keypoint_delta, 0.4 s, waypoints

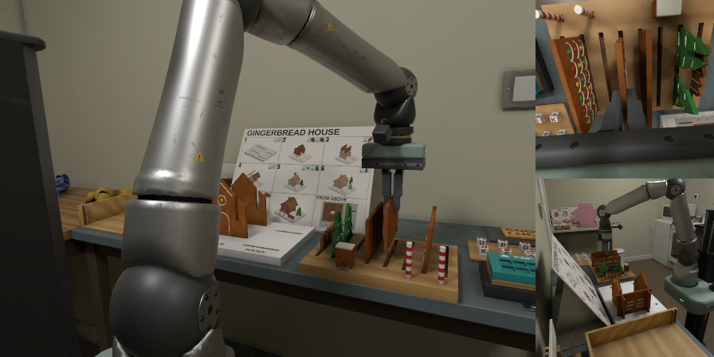R 240 178 656, 0 100 0, -88 0 47, 6. Base. Camera 299, -1 18 98, 100 4 0

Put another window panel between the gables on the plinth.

R488418507497500506502500493
